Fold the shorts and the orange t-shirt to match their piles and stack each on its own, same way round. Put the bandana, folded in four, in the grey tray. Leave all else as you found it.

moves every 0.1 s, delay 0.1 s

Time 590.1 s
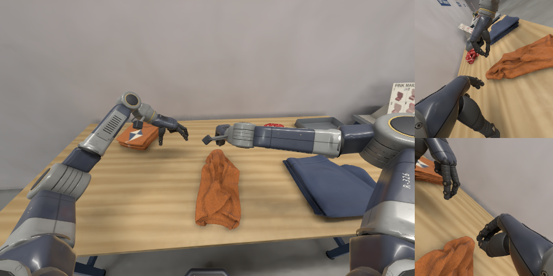C540 R518606368495597524480475595000t515544623i524551625m505550625r490541559l479540554e598546302 L464606373507600502404507473096t515512623i524394624m507393625r490460566l478461560e408582301 E500540

hold
Ri499498500
hold
hold
hold
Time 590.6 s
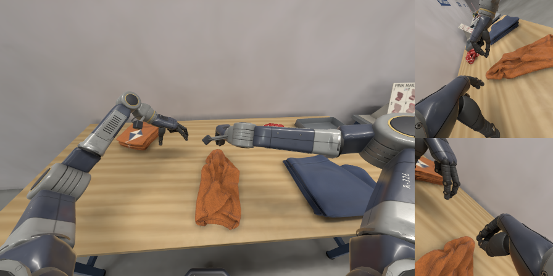C540 R518606368495597524480476595000t515544623i525551626m505550625r490541561l479540555e598546302 L464606373507600502404507473096t515512623i524394624m507393625r490460566l478461560e408582301 E500540

hold
Rm500499500
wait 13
R501499499500499500500 L501500499t500497501i500502501m500502500
R508499501499497499500t500498500i500502500m500503501 L507501499500501501500t500486501i500514501m500510500
R517500504498494499500t500485501i502513501m500516502r500500502l500500502e511496490 L515503498500501502500t500484501i500516501m500513500
R526502506496489499500t500472501i501526501m500528502l500499504e519494483 L524505498500500502500t500487500i500512500m500513500
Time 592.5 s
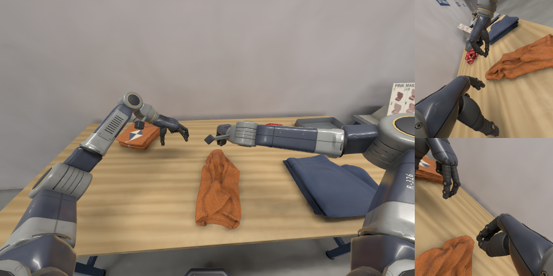C540 R520606368495597523476477594000t515543623i525552626m505552625r490541561l479540555e600546302 L466607373506600502404507474086t515503625i524404626m507400625r490460566l478461560e409582301 E500540

R533502507495486498500t500472500i500522500m500521500r500500502e523503481 L529507498499500502500t500488500i500512500m500513500
R534501508496486498500i499517499m501516499r500500502e523513483 L531509497499500503500t500494500i500506500m500512500
R532503507496485498500t500493500i498508499m501507499r500500502l500500501e518517487 L530509497t500494500i500505500m500505500
R529503505495485498500t500498500i499504499r500500502e514518490 L528509497500500502500t500496500i500503500m500505500
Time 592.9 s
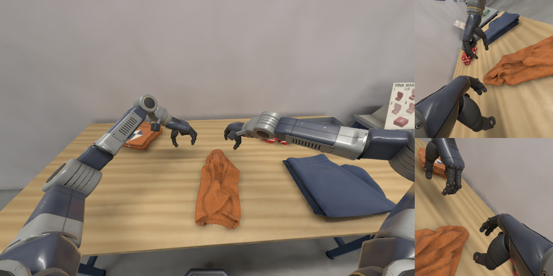C540 R533607372494599515458484589051t515513624i525579626m506579626r490541564l479539559e608547294 L478610372502600500403502474059t515490624i524416625m506416625r490460566l478461560e414583304 E500540

R525503503495485498500e510518493 L525510497500500502500t500491500i499505500r500500499l501500499
R522504501496484497500t500501500r500499501 L525511497500500501500t500499500i500502500r499500500l501500500
R521504500497484497500 L524511497t500489499i500507500m500506499r500500499l500500499
R519505499498484497500 L522512497t500503500i500499500m500501500r500499500l500499500
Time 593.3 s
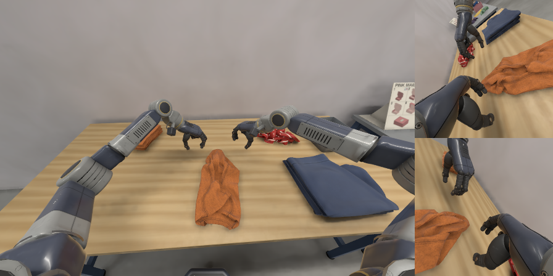C540 R544609373495600507438491578053t515513624i524581625m506581626r490540566l479539559e613554290 L490615371500600500403500474049t515484624i524420625m506420625r490460566l479461560e419583307 E500540

R517506499498484497500 L521512496i500498500m500499500l500499500
R515506500497485497500 L520512497r500500501l500500501
R513506500497485497500 L519512497
R509505499498488497500e493505508 L515511497e508501503
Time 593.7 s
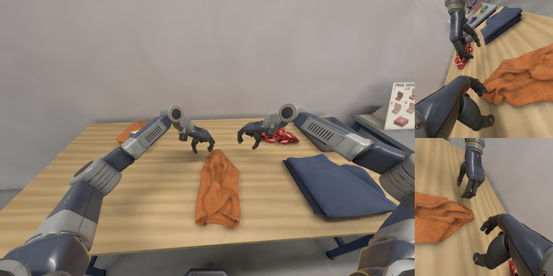C540 R552612373497600502421497562053t515513624i524581625m506581626r490540566l479539559e614562291 L499620370500600500403500474051t515486624i524420625m506420625r490460566l479461560e424586308 E500540

R505504498499491498500e495502506 L509508497e505500502
L504503498l500500499
hold
R500499499
